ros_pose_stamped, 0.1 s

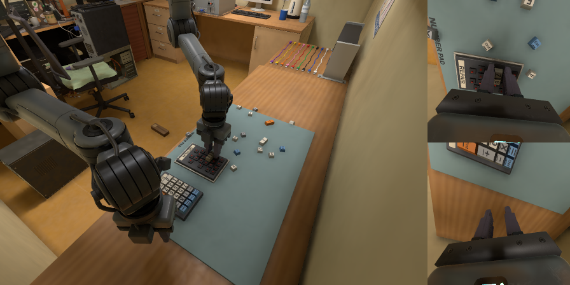R 348 -270 100, 0 0 -100, 87 49 0, 28. L 299 38 45, 0 0 -100, 100 0 0, 22. Base. Camera 526 -348 537, -35 61 -71, 85 52 2
right_pose: {position: {x: 0.3480, y: -0.2703, z: 0.1001}, orientation: {x: -0.503, y: -0.864, z: -0.002, w: 0.001}}
right_gripper: {position: 0.0282}
left_pose: {position: {x: 0.2993, y: 0.0380, z: 0.0445}, orientation: {x: -0.707, y: -0.707, z: 0.001, w: 0.001}}
left_gripper: {position: 0.0220}
base: {forward: 0.0000, left: 0.0000, turn_left: 0.000}

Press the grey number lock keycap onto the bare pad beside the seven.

right_pose: {position: {x: 0.3479, y: -0.2704, z: 0.0999}, orientation: {x: -0.503, y: -0.864, z: -0.002, w: 0.002}}
left_pose: {position: {x: 0.2992, y: 0.0379, z: 0.0451}, orientation: {x: -0.707, y: -0.707, z: 0.001, w: 0.001}}
left_gripper: {position: 0.0313}
base: {forward: -0.0001, left: 0.0002, turn_left: 0.000}
